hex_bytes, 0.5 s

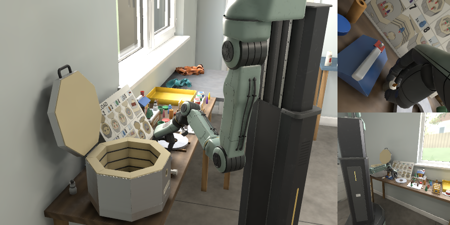R -14 819 1542, 4 97 23, -98 0 17, 16, tips 19 37 149, 31 73 150, 8 72 150, -13 48 79. Base. Camera 846, 0 38 93, 100 -1 0

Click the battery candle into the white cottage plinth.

72D7F965C800800800FF18008008008008008008007EC7FB8008017CD800800800
